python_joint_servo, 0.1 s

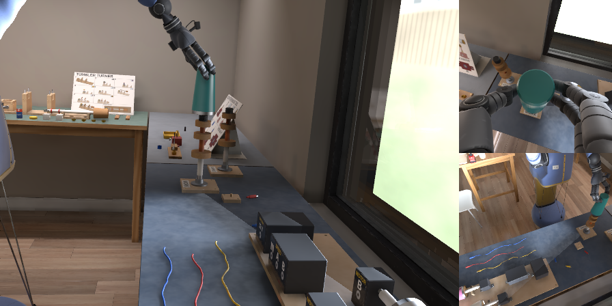R joints 147 25 -123 102 -55 12 -114, 864 -61 433, 62 14 -77, 22 -97 0, 58, tips 0 -42 176, 15 38 178, -15 39 178. Torso joints 508. Base. Camera 682 -1749 529, 17 96 -22, 99 -16 7
arm.servo_j([2.557, 0.443, -2.140, 1.783, -0.956, 0.214, -1.989])
arm.gripper.move(0.058)
arm.move_thumb(0.000, -0.042, 0.176)
arm.move_index(0.015, 0.038, 0.178)
arm.move_middle(-0.015, 0.039, 0.178)
torso.move(0.508)
base.move(0.000, 0.000, 0.000)

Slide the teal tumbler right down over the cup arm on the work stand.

arm.servo_j([2.533, 0.458, -2.155, 1.832, -0.922, 0.152, -1.961])
arm.gripper.move(0.043)
arm.move_thumb(0.000, -0.021, 0.171)
arm.move_index(0.015, 0.022, 0.175)
arm.move_middle(-0.015, 0.022, 0.175)
